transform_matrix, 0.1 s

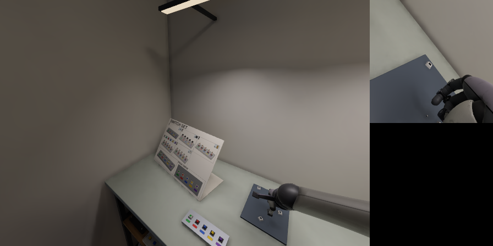R 552 -305 43, 3 6 -100, 90 -44 0, 21, tips 14 16 90, 14 63 92, 6 36 62, -8 34 55. Base. Camera 143 5 562, 93 7 -36, 7 -100 0
matrix: 0.436 0.900 0.027 0.552 0.897 -0.437 0.064 -0.305 0.069 -0.003 -0.998 0.043; gripper: 0.021; thumb: 0.014 0.016 0.090; index: 0.014 0.063 0.092; middle: 0.006 0.036 0.062; ring: -0.008 0.034 0.055
base: 0.000 0.000 0.000

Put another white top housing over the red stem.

matrix: 0.425 0.905 0.030 0.558 0.903 -0.426 0.055 -0.355 0.063 0.003 -0.998 0.033; gripper: 0.022; middle: 0.005 0.036 0.061
